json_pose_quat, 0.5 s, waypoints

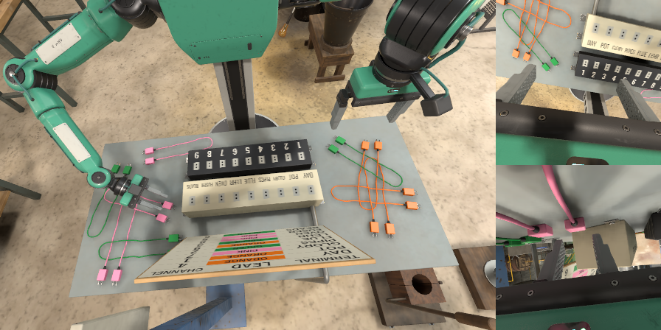R 542 -306 37, 34 79 -51, -92 39 0, 38. L 545 277 416, 0 0 -100, 0 -100 0, 110. Camera 818 36 818, -44 -2 -90, 9 99 -7
{"right": {"position": [0.542, -0.306, 0.037], "rotation": [0.413, -0.481, 0.724, 0.272], "gripper": 0.038}, "left": {"position": [0.545, 0.277, 0.416], "rotation": [0.000, 1.000, 0.000, -0.001], "gripper": 0.110}}

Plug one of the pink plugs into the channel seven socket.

{"right": {"position": [0.546, -0.295, 0.013], "rotation": [0.418, -0.480, 0.721, 0.274]}, "left": {"position": [0.544, 0.277, 0.416]}}
